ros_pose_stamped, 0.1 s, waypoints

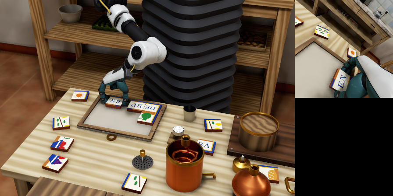R 123 -431 785, 0 0 -100, -75 -66 0, 50, tips 15 13 124, 24 78 125, 7 78 125, -10 42 56, -22 42 51. Base. Camera 1187 -936 1579, -71 43 -56, 52 86 0
pose: {position: {x: 0.1230, y: -0.4311, z: 0.7855}, orientation: {x: -0.912, y: 0.411, z: 0.000, w: 0.001}}
gripper: {position: 0.0505}
thumb: {thumb_x: 0.0153, thumb_y: 0.0127, thumb_z: 0.1245}
index: {index_x: 0.0237, index_y: 0.0780, index_z: 0.1254}
middle: {middle_x: 0.0066, middle_y: 0.0782, middle_z: 0.1255}
ring: {ring_x: -0.0104, ring_y: 0.0422, ring_z: 0.0558}
little: {little_x: -0.0221, little_y: 0.0420, little_z: 0.0509}
base: {forward: 0.0000, left: 0.0000, turn_left: 0.000}

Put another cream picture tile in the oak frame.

pose: {position: {x: 0.1220, y: -0.4302, z: 0.7832}, orientation: {x: -0.915, y: 0.404, z: 0.000, w: 0.000}}
gripper: {position: 0.0363}
thumb: {thumb_x: 0.0160, thumb_y: 0.0253, thumb_z: 0.1233}
index: {index_x: 0.0229, index_y: 0.0715, index_z: 0.1252}
middle: {middle_x: 0.0064, middle_y: 0.0717, middle_z: 0.1242}
ring: {ring_x: -0.0097, ring_y: 0.0417, ring_z: 0.0560}
little: {little_x: -0.0214, little_y: 0.0412, little_z: 0.0517}
base: {forward: 0.0004, left: 0.0000, turn_left: 0.000}
